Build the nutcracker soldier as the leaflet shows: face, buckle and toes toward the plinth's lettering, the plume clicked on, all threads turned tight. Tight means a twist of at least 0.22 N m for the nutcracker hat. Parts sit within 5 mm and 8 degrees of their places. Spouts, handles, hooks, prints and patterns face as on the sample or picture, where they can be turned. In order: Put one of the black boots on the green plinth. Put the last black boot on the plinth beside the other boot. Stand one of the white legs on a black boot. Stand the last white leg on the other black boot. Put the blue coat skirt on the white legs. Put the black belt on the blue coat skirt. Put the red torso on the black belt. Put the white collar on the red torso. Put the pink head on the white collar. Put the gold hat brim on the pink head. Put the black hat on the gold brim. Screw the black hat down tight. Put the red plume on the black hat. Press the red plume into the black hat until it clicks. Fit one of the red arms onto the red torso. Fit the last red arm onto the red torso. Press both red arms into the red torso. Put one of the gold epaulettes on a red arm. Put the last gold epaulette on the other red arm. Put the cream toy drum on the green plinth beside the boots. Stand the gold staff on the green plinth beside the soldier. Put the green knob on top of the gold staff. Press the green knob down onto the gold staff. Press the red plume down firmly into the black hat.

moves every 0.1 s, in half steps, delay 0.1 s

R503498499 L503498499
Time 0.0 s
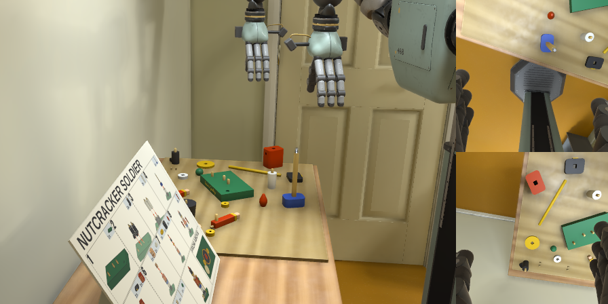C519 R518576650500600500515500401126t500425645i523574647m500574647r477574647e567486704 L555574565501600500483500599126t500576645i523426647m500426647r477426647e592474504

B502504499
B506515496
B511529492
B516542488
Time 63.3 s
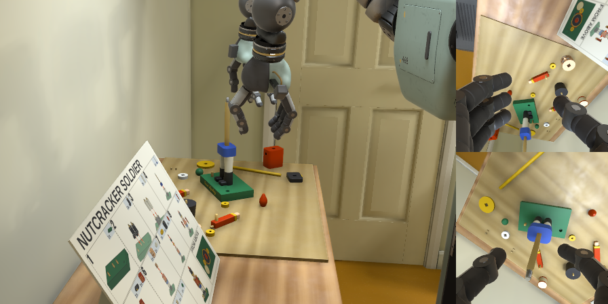C519 R511583604491598516566518427056t500462645i523602630m500536647r477601631e555482649 L516578505496597524401500483045t500533645i523470646m500470646r477470646e577494441

R530524510511436489500
R530526510512436487500
R528526511514438486500e494496483
R530528512514434486500e495496481
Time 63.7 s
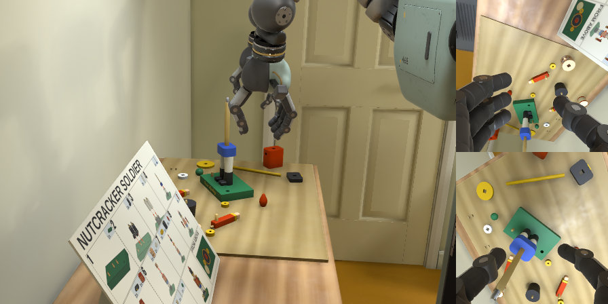C519 R516588605491598520591516462056t500462645i523602630m500536647r477601631e555482649 L516578505496597524401500483045t500533645i523470646m500470646r477470646e577494441

R530528510512432486500e493498484
R530526510511436483500e487514495
R530526512511438483500e482524501
R528526511513438484500e483520495
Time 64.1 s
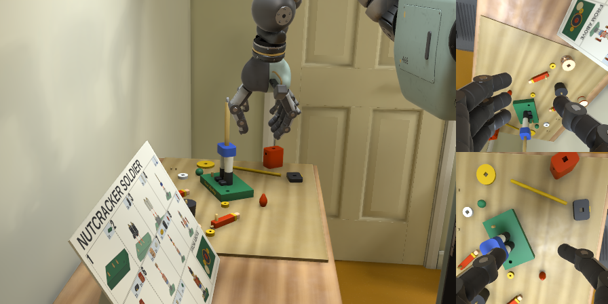C519 R523595608491596525598504518056t500462645i523602630m500536647r477601631e553484646 L516578505496597524401500483045t500533645i523470646m500470646r477470646e577494441

R528526511514436482500e484510485
R530528510512436481500e489506480
R530528510513434479500
R532528511513434479500
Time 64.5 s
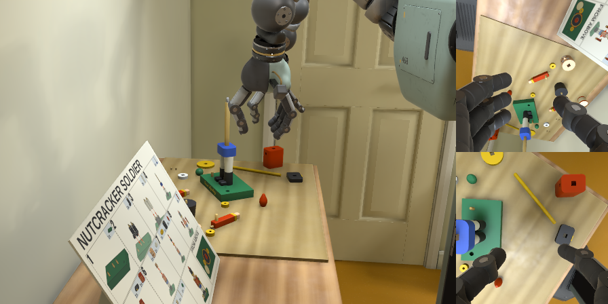C519 R528600610491595530582490556056t500462645i523602630m500536647r477601631e551485644 L516578505496597524401500483045t500533645i523470646m500470646r477470646e577494441

R530526512513436479500
R530526512512438477500
R530528512512438477500e481522484
R528526511512440477500e478530491
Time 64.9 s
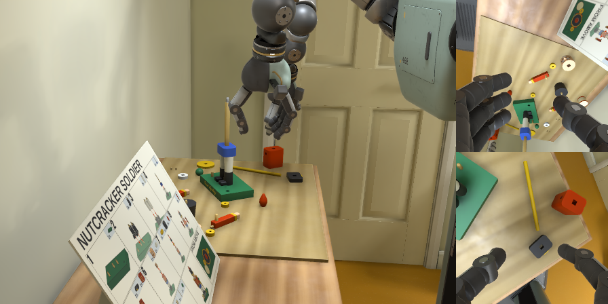C519 R534607613491593535538471588056t500462645i523602630m500536647r477601631e547488639 L516578505496597524401500483045t500533645i523470646m500470646r477470646e577494441

R529526509512438475500e478530485
R529526509512442477500
R519516507508464486500
hold
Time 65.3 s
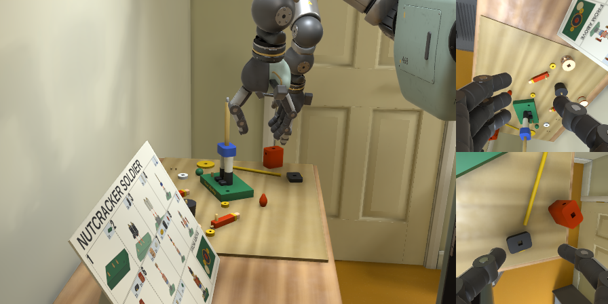C519 R539612615491592539496461592056t500462645i523602630m500536647r477601631e544492637 L516578505496597524401500483045t500533645i523470646m500470646r477470646e577494441

hold
R513510505504476491500
R522522509509452478500
R526528510513442473500
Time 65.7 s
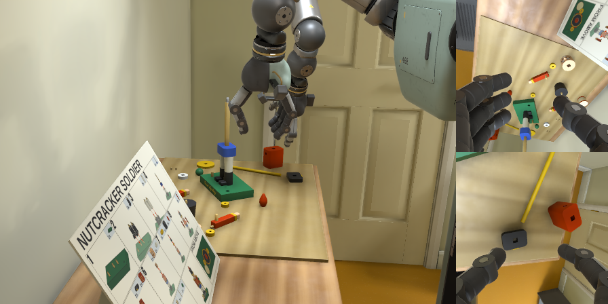C519 R542615616491591540477459588056t500462645i523602630m500536647r477601631e542495634 L516578505496597524401500483045t500533645i523470646m500470646r477470646e577494441

R527530509513440473500
R527532509512438470500e482524465
R524532510512440470500e483526461
R520534508512442470500e483530463
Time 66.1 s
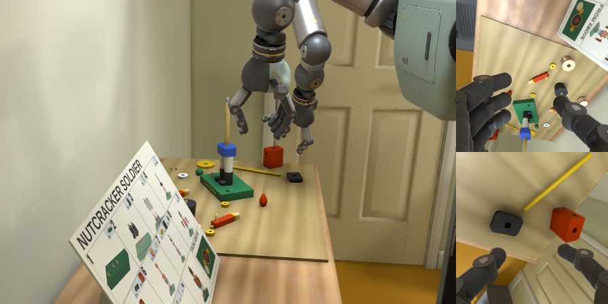C519 R547622618491589545433461563056t500462645i523602630m500536647r477601631e538500625 L516578505496597524401500483045t500533645i523470646m500470646r477470646e577494441

R517536507513442468500
R513536505513442468500
R511538504512442466500
R508540501511444468500
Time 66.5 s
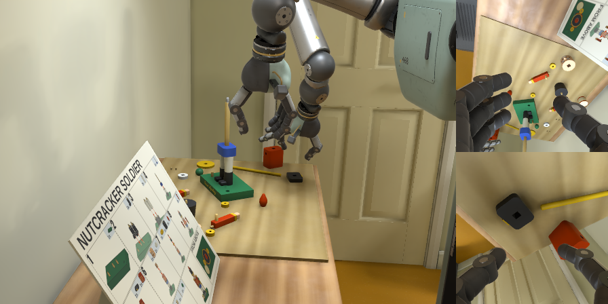C519 R550630619491586550406477523056t500462645i523602630m500536647r477601631e534508617 L516578505496597524401500483045t500533645i523470646m500470646r477470646e577494441

R506542500510448470500
R504536501508460475500
R502532501507472483500
R501524503504484491500
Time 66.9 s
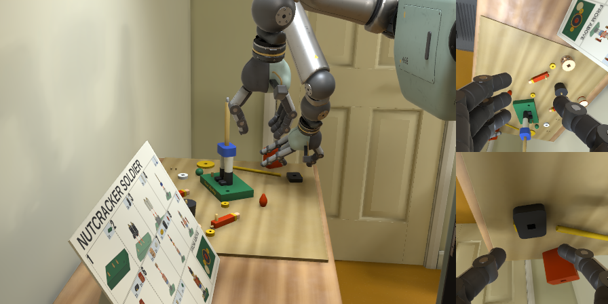C519 R551637619492584553401496491056t500462645i523602630m500536647r477601631e533515612 L516578505496597524401500483045t500533645i523470646m500470646r477470646e577494441

R502516501e495524507
Re497514512
hold
hold
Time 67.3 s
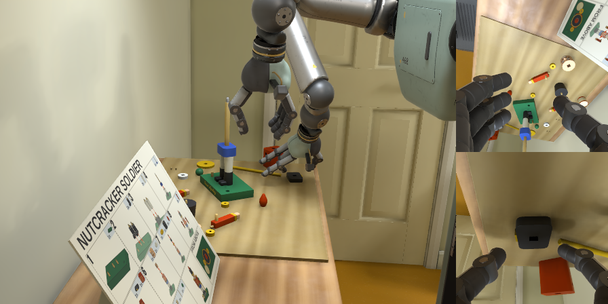C519 R551641619491584554401501483056t500462645i523602630m500536647r477601631e532520611 L516578505496597524401500483045t500533645i523470646m500470646r477470646e577494441

hold
R499504504500506500500
R498512506499510502500t500502500m500498500r500502498
R498520506499510502500m500497500r500501499
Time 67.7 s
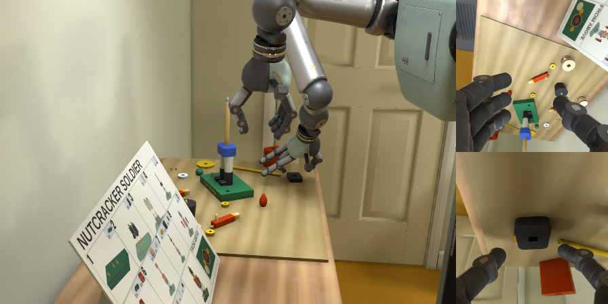C519 R550642619493584554401500486056t500462645i523602630m500536647r477601631e532520612 L516578505496597524401500483045t500533645i523470646m500470646r477470646e577494441

R499524504t500505500i500497503m500492499r500499500
R501518503t500503500i500501499m500498500r500502498
R502510501t500505500m500496500
Rt500505500i500501499m500496500
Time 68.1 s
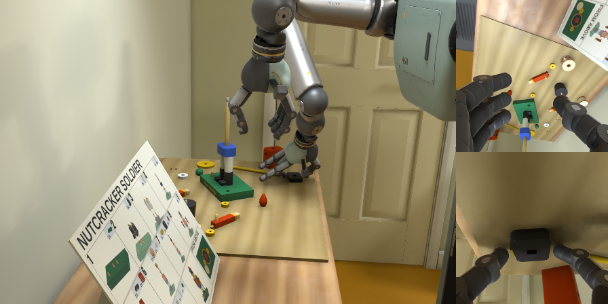C519 R550646620494584554401500490048t500465645i523601630m500531646r477599633e531524612 L516578505496597524401500483045t500533645i523470646m500470646r477470646e577494441

Rt500505500
Rt500505500m500495500
Rt500505500m500496500
Rt500505500m500496500
Rt500502499m500497499
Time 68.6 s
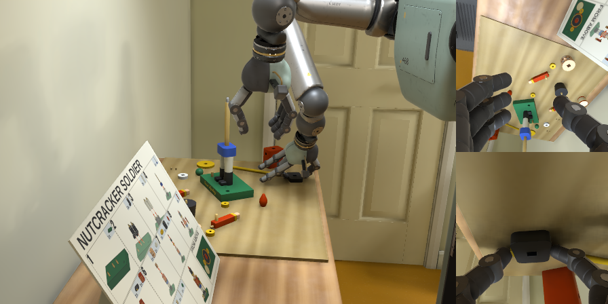C519 R550646620494584554401500490040t500469645i523601631m500527647r477600631e531524612 L516578505496597524401500483045t500533645i523470646m500470646r477470646e577494441

Rt500506499i500499500m500492498r500500499
Rt500508498i500496504m500489497r500496503
R502498501i500493506r500494505
R502492501t500509498i500493505r500494504
R501482503499504502500t500508498i500494504m500491498r500496503
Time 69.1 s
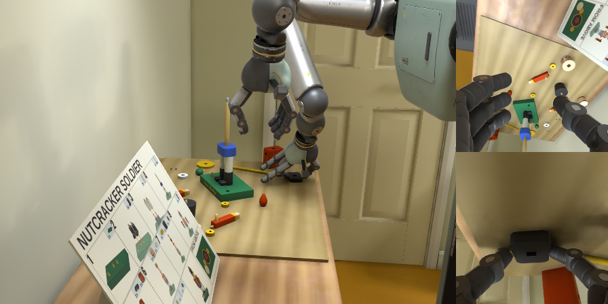C519 R550646619494584554401500490038t500470645i523595635m500525646r477593637e531524612 L516578505496597524401500483045t500533645i523470646m500470646r477470646e577494441

R501464503496510505500t500505499m500495499r500498501
R501450503490518509500t500504499i500497502m500496499r500499501
R502438501484532513500r500501499e513444581
R497432501480546518500i500499500e521446608
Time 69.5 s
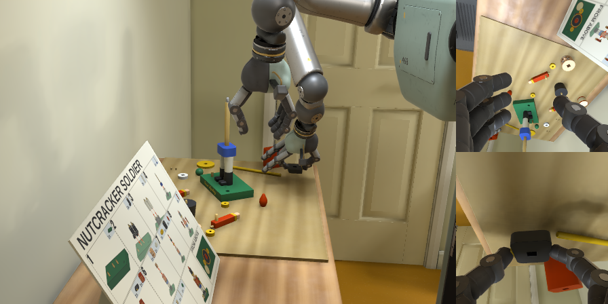C519 R550636619496587549400493504039t500470645i523590639m500526646r477592638e533514622 L516578505496597524401500483045t500533645i523470646m500470646r477470646e577494441

R489430500477554521500i500500499r500503497e533442615
R485432500475558520500i500500499m500493498
R478434495476560516500m500494499
R471438491477562514500i500501500
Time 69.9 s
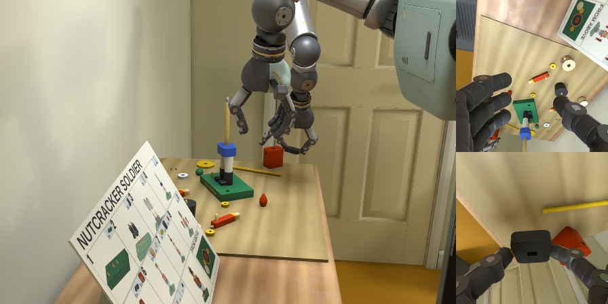C519 R547623619500594535411484542039t500470645i523589639m500526646r477589640e539504641 L516578505496597524401500483045t500533645i523470646m500470646r477470646e577494441

R464440488476564512500r500506496
R460444486477564508500
R456448487479564504500
R452450485480566503500e536494545
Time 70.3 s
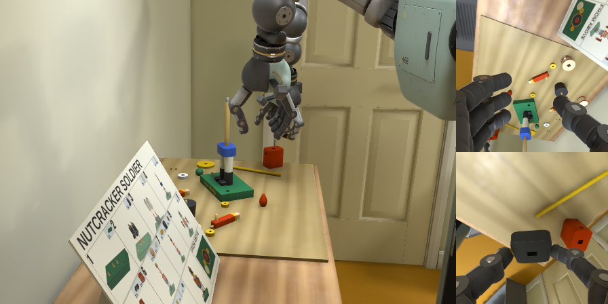C519 R539611616505598517442489581039t500470645i523590639m500526647r477593637e551498660 L516578505496597524401500483045t500533645i523470646m500470646r477470646e577494441

R451450482479566498500t500505499i500498501m500492498r500501499
R453452483482564497500i500497502m500491498r500499500
R450450484481566493500t500506499i500496502m500490498r500498501
R455452484482564491500t500507498i500495503m500489497r500498501
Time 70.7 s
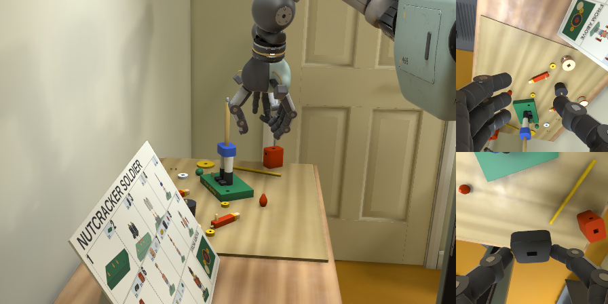C519 R526599611511599495495505600038t500470645i523588640m500526646r477590639e559498671 L516578505496597524401500483045t500533645i523470646m500470646r477470646e577494441

R455452484484564487500t500508499i500495503m500488497
R453450483483566484500i500494503r500501499e502504505
R451450482484564481500
R450452484485562479500t500508498r500503498
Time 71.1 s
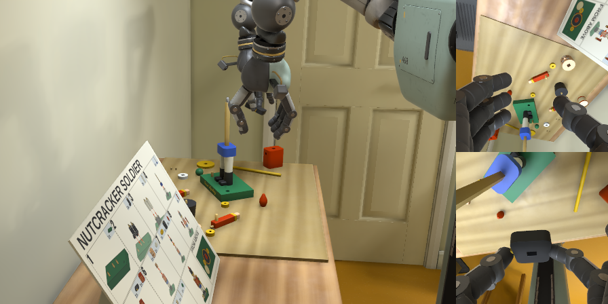C519 R516588607516596477543514589038t500470645i523581644m500526646r477585643e560500673 L516578505496597524401500483045t500533645i523470646m500470646r477470646e577494441

R453454483486560475500i500497501
R453454483487562473500
R455460484488558471500
R457470485490552472500
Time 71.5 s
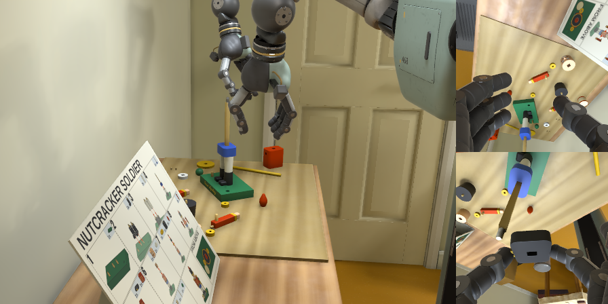C519 R506580604520590461577511563038t500470645i523578645m500526646r477585642e558502672 L516578505496597524401500483045t500533645i523470646m500470646r477470646e577494441

R465484486492540477500
R477498488494526483500
R490506494496514490500t500506498m500490497
R496508499t500504499i500502499m500494498r500504497
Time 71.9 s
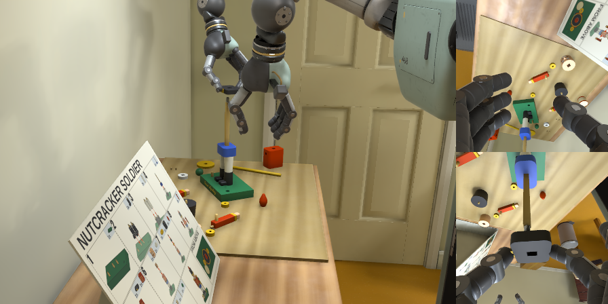C519 R499577601522584451591499541038t500470645i523578645m500526646r477586642e554505669 L516578505496597524401500483045t500533645i523470646m500470646r477470646e577494441

Rt500503500i500506497m500495499r500507496
Ri500508496r500508495
Ri500508496r500508494
Rt500504499i500506497r500506495
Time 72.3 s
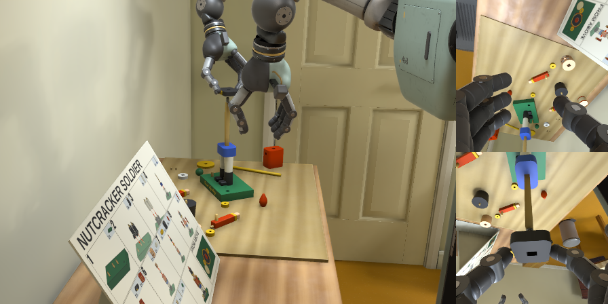C519 R499578601522584450592499540039t500470645i523585641m500526646r477591639e553506669 L516578505496597524401500483045t500533645i523470646m500470646r477470646e577494441

R503500499
R503502497499500502500i500503498r500498501
R501504496
R503506497499500502500
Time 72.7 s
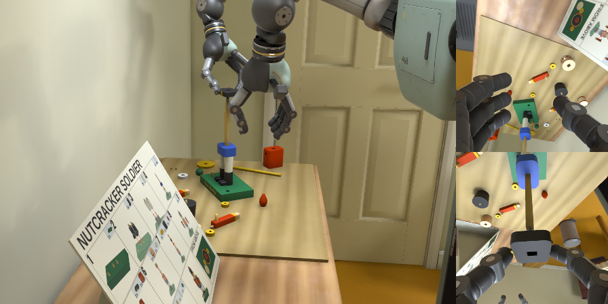C519 R499579600522584450592500540039t500470645i523589639m500526647r477593637e553507669 L516578505496597524401500483045t500533645i523470646m500470646r477470646e577494441

R503508497
R503514499499500502500
R503518499
R503520499
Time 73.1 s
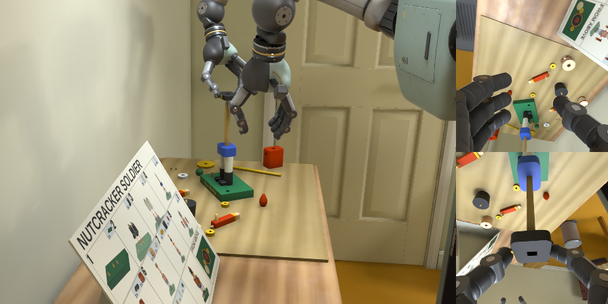C519 R499582600521584450592501540039t500470645i523590639m500526647r477591638e553508670 L516578505496597524401500483045t500533645i523470646m500470646r477470646e577494441

R502522501
R502530501
R503536499
R504542500
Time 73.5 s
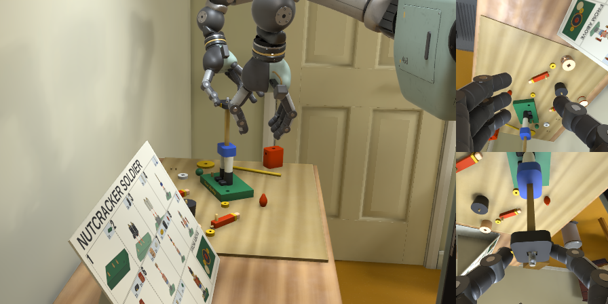C519 R499588600521584450592501540039t500470645i523590639m500526647r477591638e552511671 L516578505496597524401500483045t500533645i523470646m500470646r477470646e577494441

R504548500
R503548499
R503548499e490518494
R503548499
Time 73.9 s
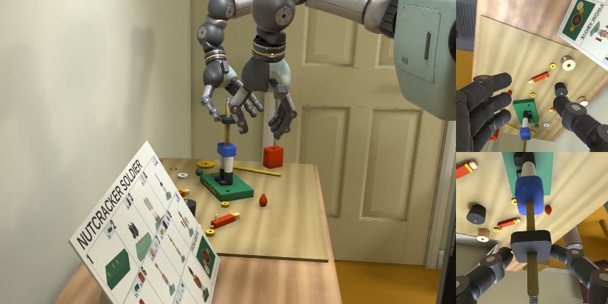C519 R499598600521584450592501540039t500470645i523590639m500526647r477591638e551516671 L516578505496597524401500483045t500533645i523470646m500470646r477470646e577494441

R503548499
R503548499
R503544499
R503536499
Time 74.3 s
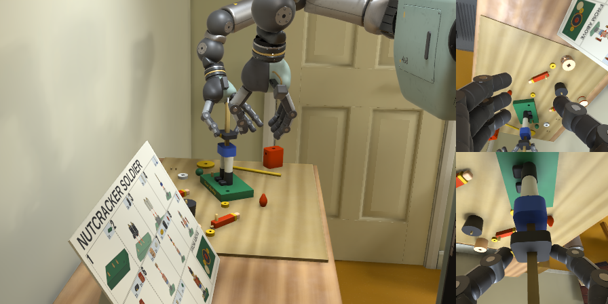C519 R499609600521584450592501540039t500470645i523590639m500526647r477591638e549520670 L516578505496597524401500483045t500533645i523470646m500470646r477470646e577494441

R503522499
R503514499
R503508499
hold
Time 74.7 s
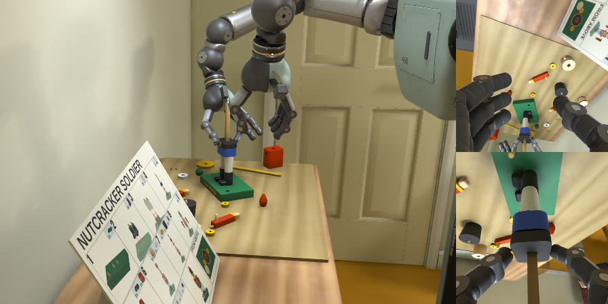C519 R499614600521584450592501540039t500470645i523590639m500526647r477591638e548523670 L516578505496597524401500483045t500533645i523470646m500470646r477470646e577494441

hold
Rt500505499i500499501m500492498r500498501
R503500499t500503499m500496499r500499501
Rt500501500i500499500m500499500
Rt500499500i500500499m500501500r500501499
Ri500501499
Rt500499500m500501500
Rt500498500m500501500
Rt500496500m500503500
Rt500495500i500504498m500505500r500504498
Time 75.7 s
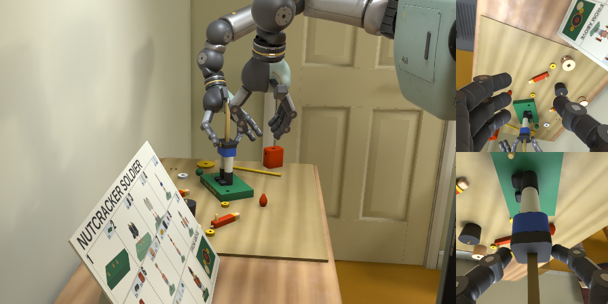C519 R499615600521584450592501540042t500468645i523590638m500528647r477590638e548524669 L516578505496597524401500483045t500533645i523470646m500470646r477470646e577494441

Rt500496500i500507495m500505500r500507495
Rt500498500i500510493r500508494
Ri500508494r500508494
Ri500506495r500506495
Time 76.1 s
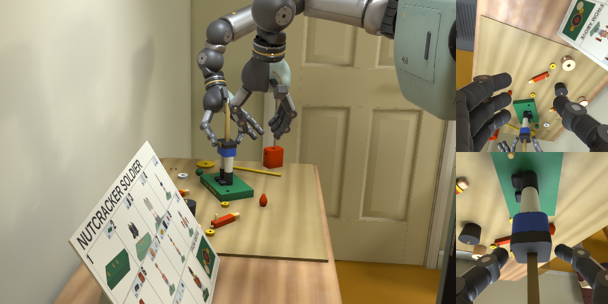C519 R499615600521584450592501540051t500465645i523598633m500533647r477597633e548524670 L516578505496597524401500483045t500533645i523470646m500470646r477470646e577494441

R502496501i500503497r500504497
R501492503i500502498
R499484508502502501500t500498500m500502500r500503497
R498472521505508498500r500502498
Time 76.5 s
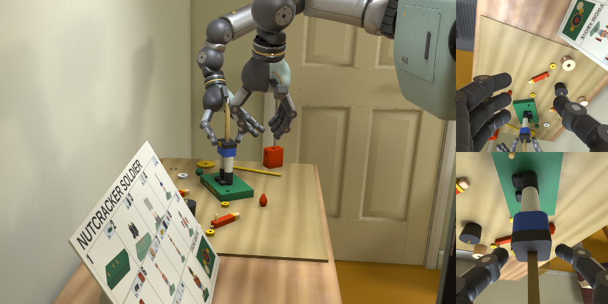C519 R499614600521584450592501540051t500465645i523602630m500533647r477601630e548523670 L516578505496597524401500483045t500533645i523470646m500470646r477470646e577494441

R502462533508516497500
R513462548513528494500r500502498
R525472562521540491500
R540494568523550490500
